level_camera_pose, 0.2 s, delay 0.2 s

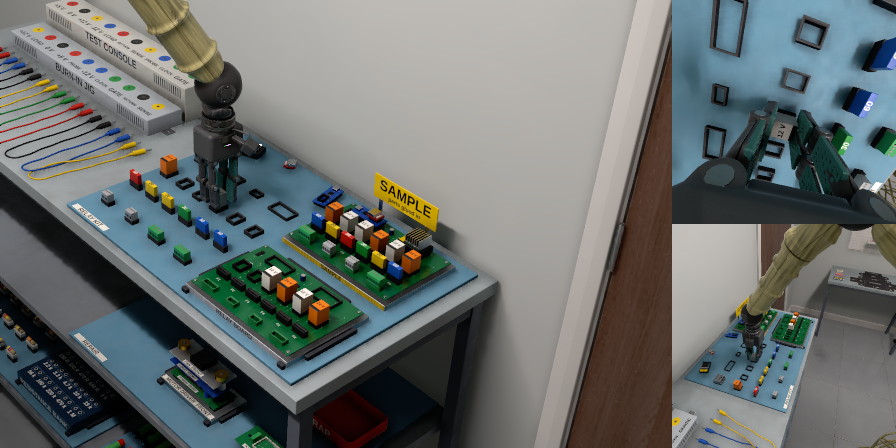R -162 1100 1720, 0 100 -1, -72 -1 -69, 27. Base. Camera 1147, 3 56 83, 100 -6 0
R459775680500600499428499431027 B500500500

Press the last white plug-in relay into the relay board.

R460767679500600499428499431000
